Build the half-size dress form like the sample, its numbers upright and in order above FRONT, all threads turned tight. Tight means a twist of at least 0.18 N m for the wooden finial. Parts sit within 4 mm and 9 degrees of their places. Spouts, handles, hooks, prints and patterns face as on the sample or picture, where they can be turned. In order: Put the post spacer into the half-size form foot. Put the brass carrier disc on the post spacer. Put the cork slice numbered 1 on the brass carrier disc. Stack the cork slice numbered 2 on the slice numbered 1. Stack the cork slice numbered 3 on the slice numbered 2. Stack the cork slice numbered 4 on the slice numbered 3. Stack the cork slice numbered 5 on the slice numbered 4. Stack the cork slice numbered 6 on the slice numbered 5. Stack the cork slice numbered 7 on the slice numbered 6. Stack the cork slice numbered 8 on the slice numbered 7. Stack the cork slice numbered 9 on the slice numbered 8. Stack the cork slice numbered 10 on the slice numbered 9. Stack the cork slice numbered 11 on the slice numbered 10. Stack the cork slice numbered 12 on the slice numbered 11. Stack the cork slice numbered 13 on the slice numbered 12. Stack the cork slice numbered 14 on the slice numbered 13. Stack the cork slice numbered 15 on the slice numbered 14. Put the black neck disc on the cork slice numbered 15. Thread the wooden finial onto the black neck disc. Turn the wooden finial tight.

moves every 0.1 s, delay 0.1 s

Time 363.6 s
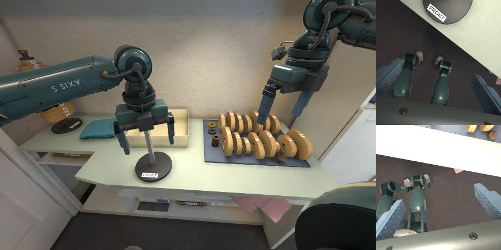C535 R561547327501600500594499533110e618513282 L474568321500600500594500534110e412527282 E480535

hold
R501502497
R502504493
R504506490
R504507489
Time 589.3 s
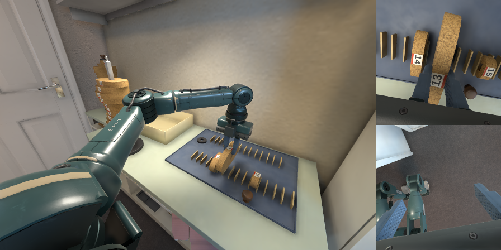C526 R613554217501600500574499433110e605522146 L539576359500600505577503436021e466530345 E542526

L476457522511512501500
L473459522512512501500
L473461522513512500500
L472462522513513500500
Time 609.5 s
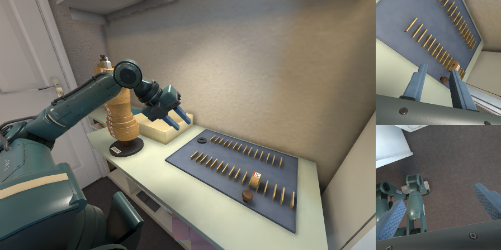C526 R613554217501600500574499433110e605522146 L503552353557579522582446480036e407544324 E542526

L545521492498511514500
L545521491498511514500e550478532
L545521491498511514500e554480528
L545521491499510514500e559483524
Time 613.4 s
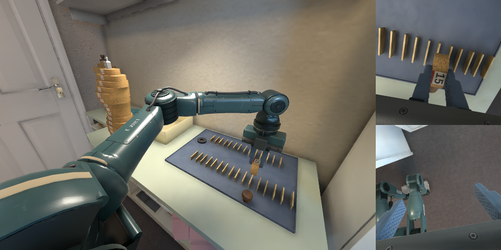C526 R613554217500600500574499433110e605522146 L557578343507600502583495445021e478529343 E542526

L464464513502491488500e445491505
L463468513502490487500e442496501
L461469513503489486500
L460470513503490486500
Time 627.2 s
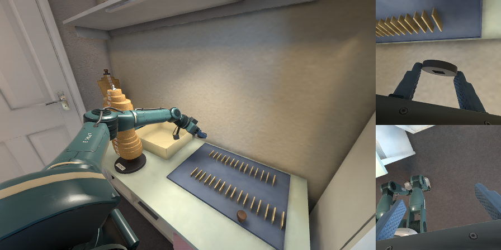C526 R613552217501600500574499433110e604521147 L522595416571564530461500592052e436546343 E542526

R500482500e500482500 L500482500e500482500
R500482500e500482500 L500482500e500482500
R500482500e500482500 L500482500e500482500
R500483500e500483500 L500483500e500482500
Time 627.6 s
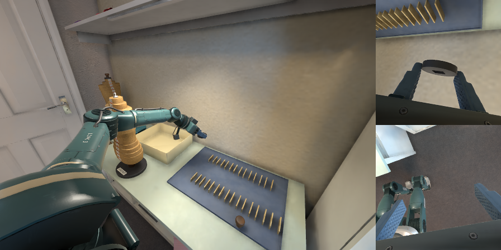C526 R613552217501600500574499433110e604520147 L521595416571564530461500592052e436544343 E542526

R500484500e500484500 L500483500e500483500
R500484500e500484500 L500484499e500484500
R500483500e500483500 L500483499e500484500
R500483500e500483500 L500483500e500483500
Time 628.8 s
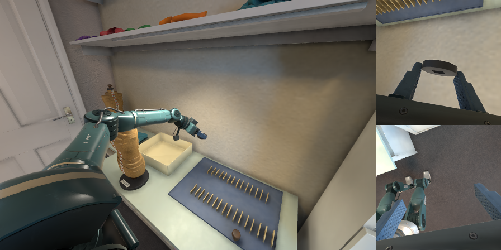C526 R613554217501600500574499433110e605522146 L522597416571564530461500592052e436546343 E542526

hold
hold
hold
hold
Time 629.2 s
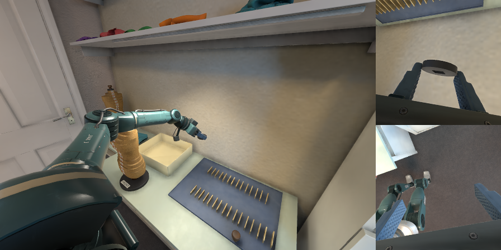C526 R613554217501600500574499433110e605523146 L522597416571564530461500592052e437546343 E542526

E503511
E508534
L500500500 E514556
E515563
E512548
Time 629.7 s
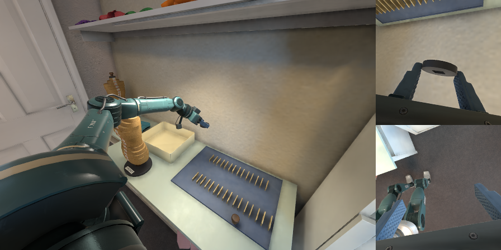C535 R613551214501600500571499430110e602519143 L529594416572564527464500593052e441543346 E544535

hold
hold
hold
hold
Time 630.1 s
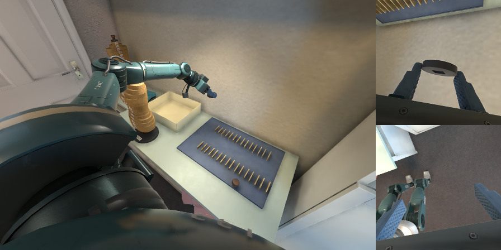C542 R612548211501600500569499428110e599516141 L535591416573564525467500595052e445540349 E546542

hold
hold
L494497499
L485492497
L472486493500499500500
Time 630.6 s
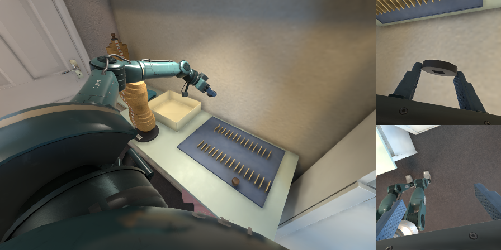C542 R612548211501600500569499428110e599516141 L533590416572564525467500595052e444540349 E546542

L462480490500498500500
L458476487
L456475485499499501500
L456475484499498501500
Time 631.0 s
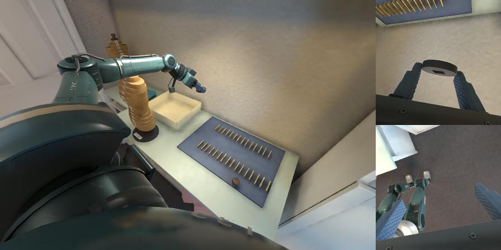C542 R612548211501600500569499428110e599516141 L517581411572564527465499594052e429538343 E546542

L455475483
L455476482500499500500
L456477481500498500500
L456478481e474512472
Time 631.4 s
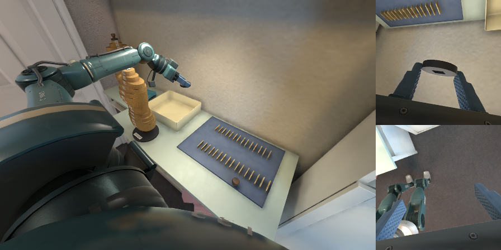C542 R612548211501600500569499428110e599516141 L497570403571565529462499593052e412540331 E546542

L455478481499499500500e477515472
L455479483500499500500
L453480484500498500500
L452480486
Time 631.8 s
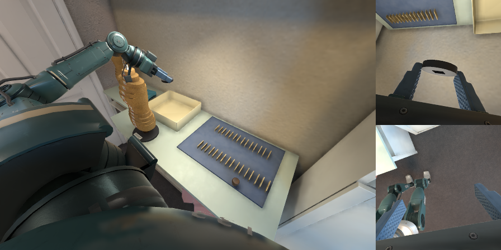C542 R612548211501600500569499428110e599516141 L477561395570565531460499591052e402546319 E546542

L451480489500499500500
L451481494e494508487
L450481497500499500500
L453482502
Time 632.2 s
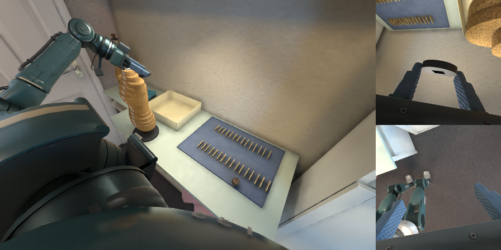C542 R612548211501600500569499428110e599516141 L455553391569564533458499591052e397550310 E546542

L456483505500499499500
L468487506
L481493506
L492496504
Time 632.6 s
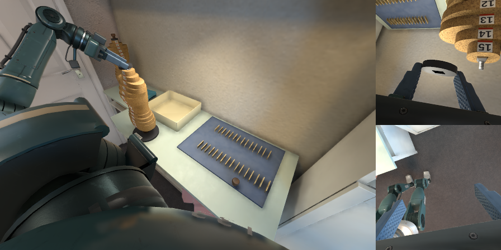C542 R612548211501600500569499428110e599516141 L438546393569564534456500590052e397549310 E546542

L498499501
hold
hold
L499500506
L497500513
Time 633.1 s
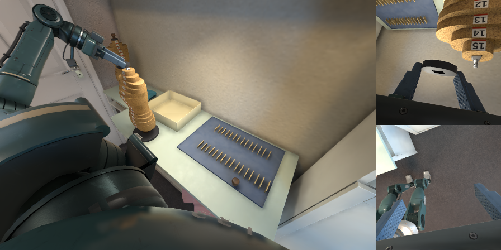C542 R612548211501600500569499428110e599516141 L437546393569564534456500590052e397549310 E546542

L496501521
L494502528
L494503528
L495505524
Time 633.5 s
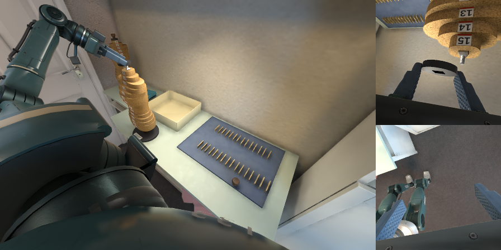C542 R612548211501600500569499428110e599516141 L435547403569564533457500590052e402544319 E546542

L496507516
L498510508
L499512502
L499512500500500500500
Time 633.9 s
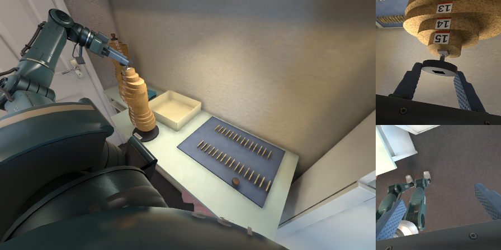C542 R612548211501600500569499428110e599516141 L433550409569564533457500590052e404543322 E546542

L500512500
L501510500
L500505500
hold
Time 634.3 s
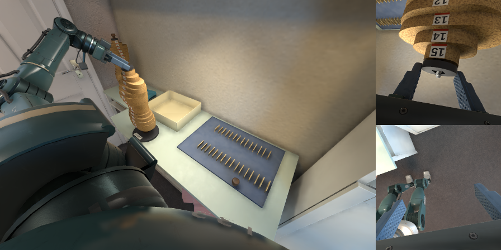C542 R612548211501600500569499428110e599516141 L433555409569564533457500590052e403544320 E546542

hold
hold
L500500499500500500510
hold
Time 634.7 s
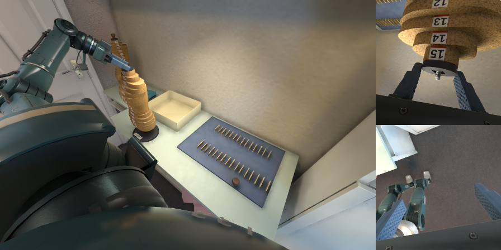C542 R612548211501600500569499428110e599516141 L433555409569564533457500590052e403544321 E546542

hold
hold
L499499500
L497496499
L495493498
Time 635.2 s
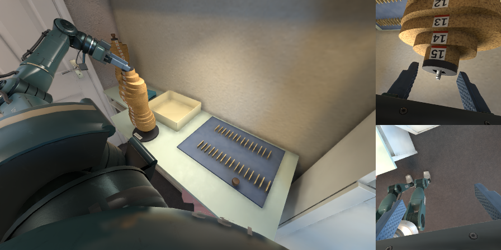C542 R612548211501600500569499428110e599516141 L433554409569564533457500590062e403544320 E546542

L494490497
L494486493500501500500
L494480487500502501500
L502479477501505503500e497504496
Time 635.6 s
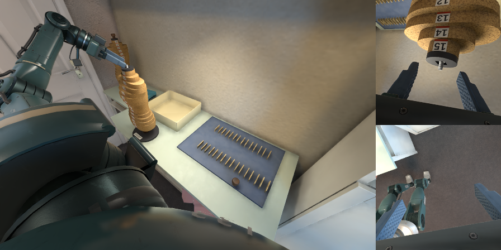C542 R612548211501600500569499428110e599516141 L430549407569564533457500591062e403543321 E546542

L515482466501509505500e494508491
L526488460502512507484
L534498460502514508500
L539507462502515508500
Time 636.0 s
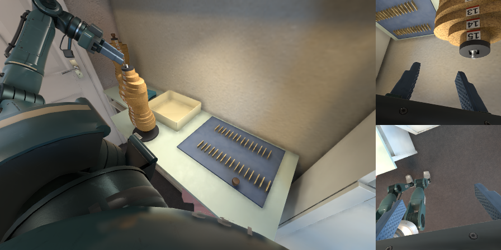C542 R612548211501600500569499428110e599516141 L440543390567571523474493596048e399546315 E546542

L541514466502514507500
L541520470502514507500e497505494
L541523472502514507500e500504499
L542525474502514507500
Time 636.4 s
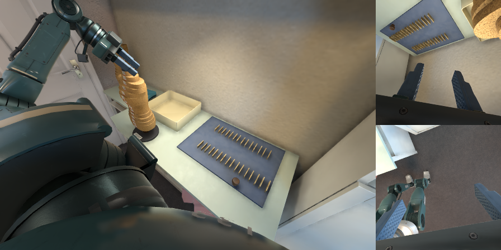C542 R612548211501600500569499428110e599516141 L456549378563577514492488599046e398548312 E546542

L541527476502514506500
L540529478502514506500
L539530480502513506500
L539531480502513507500
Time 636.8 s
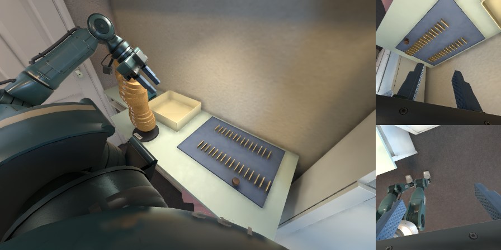C542 R612548211501600500569499428110e599516141 L476563367555583504517485597046e399546314 E546542

L538531481503512507500e510495516
L539531481503512506500
L538531482503512506500
L536532483502512506500
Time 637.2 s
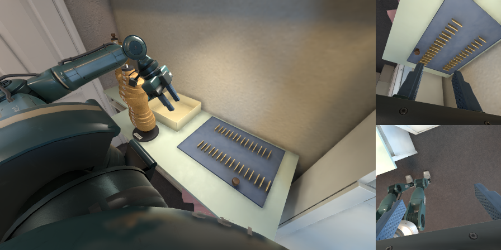C542 R612548211501600500569499428110e599516141 L493577358546589498536483592046e404543322 E546542

L537533483503512506500
L537533482503512506500
L536532482503512506500
L536532482503512506500
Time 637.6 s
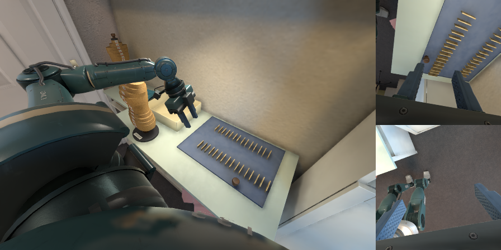C542 R612548211501600500569499428110e599516141 L509591350537593494554484582046e417540335 E546542

L536532483504512506500e543496528
L535532483504512506500e547497525
L536532482503511506500e551500524
L536532482503511507500e555503520
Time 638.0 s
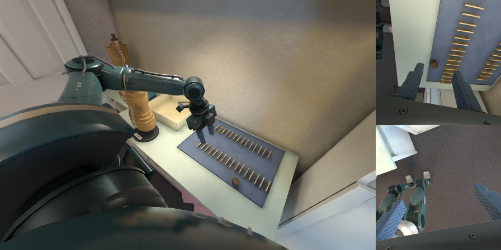C542 R612548211501600500569499428110e599516141 L525606342526596493570486570046e437539347 E546542

L535533481504512507500e557504517
L534533481504512506500
L534533481504512506500
L533534480504513506500
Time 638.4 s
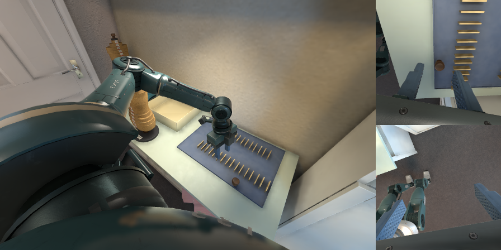C542 R612548211501600500569499428110e599516141 L539619335516598494581490558046e457541351 E546542

L532534480504513506500
L529535481504512507500
L525537483504512507500e551518486
L518532488503510505500e537514487
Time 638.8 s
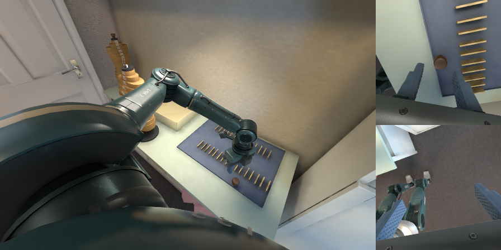C542 R612548211501600500569499428110e599516141 L554637325503600498592498538046e488550347 E546542

L510523494502507503500
L503514498
L500506500500501500500
hold
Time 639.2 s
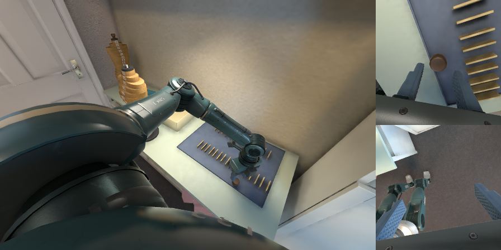C542 R612548211501600500569499428110e599516141 L556644324500600500595500532046e494554345 E546542

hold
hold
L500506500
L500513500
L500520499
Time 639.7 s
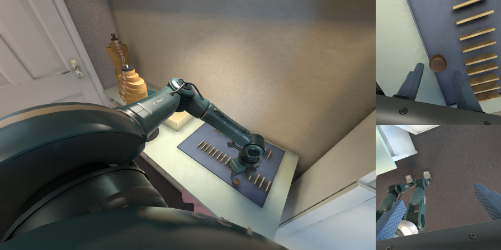C542 R612548211501600500569499428110e599516141 L556646324500600500595500532046e494556344 E546542

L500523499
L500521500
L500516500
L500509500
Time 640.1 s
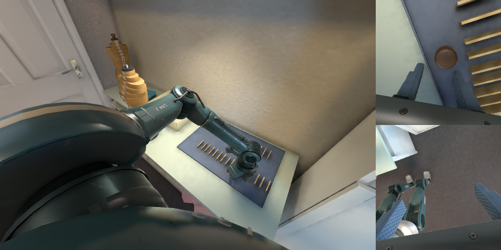C542 R612548211501600500569499428110e599516141 L556655324500600499595500532046e495561342 E546542

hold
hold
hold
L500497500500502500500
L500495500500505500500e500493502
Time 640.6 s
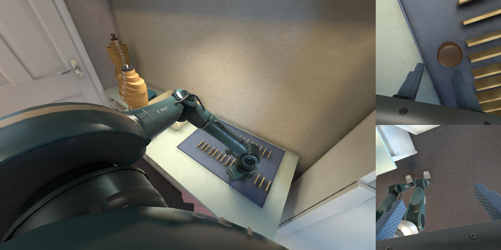C542 R612548211501600500569499428110e599516141 L556656324500600500595500532046e495562342 E546542

L500491500500510500500e500489503
L500487500500514500500
L499487502500517500500
L499489502500518500500
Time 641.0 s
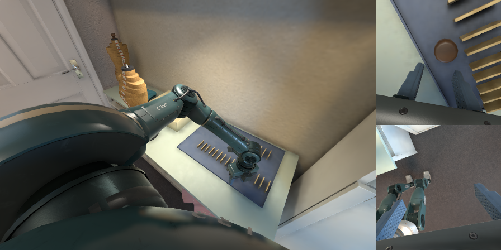C542 R612548211501600500569499428110e599516141 L556652324500600500599500515046e495557343 E546542

L500491504500518500500
L500494505500517501500
L499496506500517501500
L499498507500518500500
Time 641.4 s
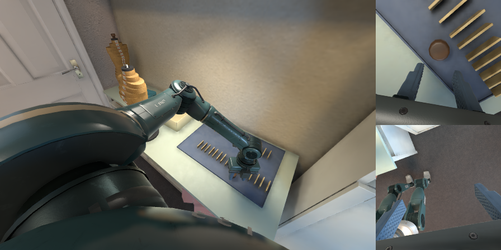C542 R612548211501600500569499428110e599516141 L556648326499600500599501488046e494555344 E546542

L498499508499518500500
L498500508499518500500e500496501
L499500508500518500500
L499500507500517500500
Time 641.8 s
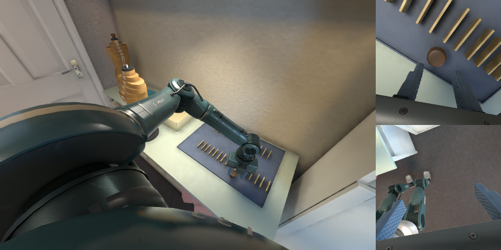C542 R612548211501600500569499428110e599516141 L555648329500600500592500461046e493554345 E546542

L499499507500516500500
L499499507500515500500
L499500505500512500500
L499500503500507500500
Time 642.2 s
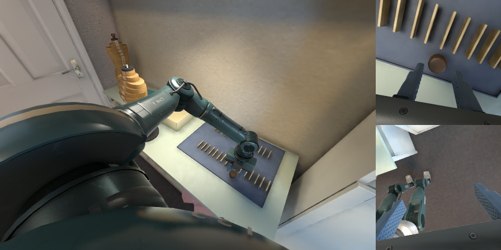C542 R612548211501600500569499428110e599516141 L555648332500600500582500442046e493554345 E546542

L500500502500503500500
hold
hold
hold
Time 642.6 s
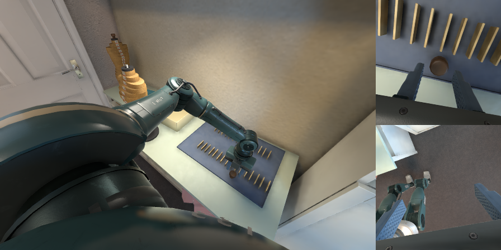C542 R612548211501600500569499428110e599516141 L555648333500600500578500437046e492554345 E546542

L500504500
L501509500
L501514500
L501517499
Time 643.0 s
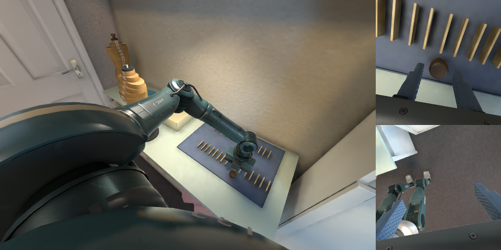C542 R612548211501600500569499428110e599516141 L555650333500600500578500437046e493555345 E546542

L500515500
L500511500
L500506500
hold
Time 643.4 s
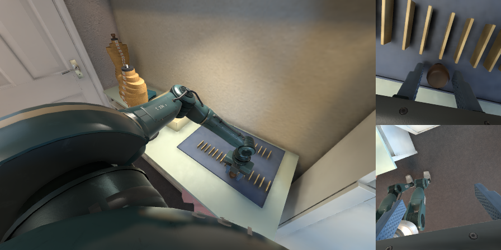C542 R612548211501600500569499428110e599516141 L555656333499600500578501437046e494559343 E546542

hold
hold
L500500501500500500481
hold
L500500500
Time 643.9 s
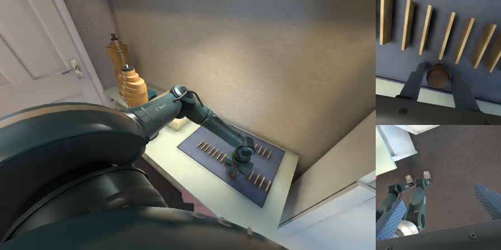C542 R612548211501600500569499428110e599516141 L555656333500600500578500437037e494560343 E546542

hold
hold
hold
L500496500e501494501
L500489500
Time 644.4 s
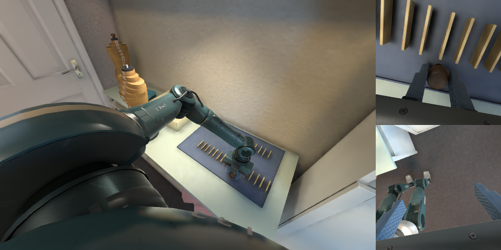C542 R612548211501600500569499428110e599516141 L555656333499600500578500437032e494560343 E546542

L501477503500497500500
L502465508500493500500
L505455513500489500500
L506452517500485500500e494474506
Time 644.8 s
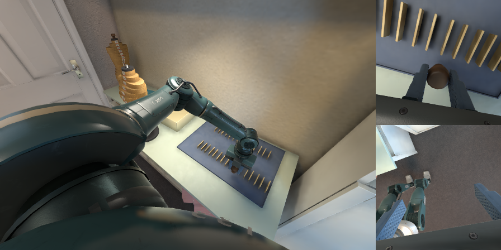C542 R612548211501600500569499428110e599516141 L556642336500600500583500445032e491551346 E546542

L506451518500483500500e495474505
L505452518500484500500e494476504
L506451519500484500500e495478503
L507451519500483500500e496479501
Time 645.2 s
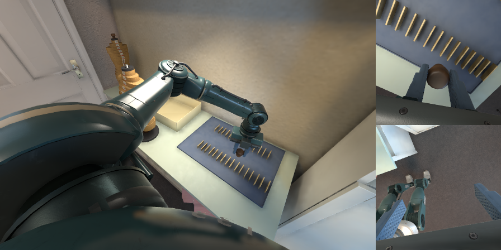C542 R612548211501600500569499428110e599517141 L559620344500600500595500468032e488540348 E546542

L506452518500483501500e499478499
L506451518500484501500e501477498
L507451519500484500500
L506452519500484500500
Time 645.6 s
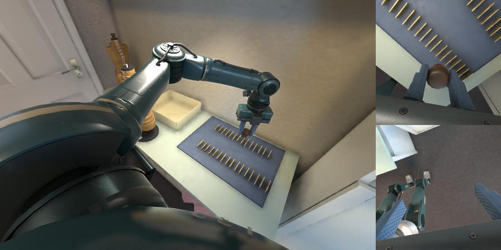C542 R612548211501600500569499428110e599516141 L562598352500600500600500493032e488530347 E546542

L506453518500484500500
L506454517501485500500
L505462514501487500500
L504474510500491500500
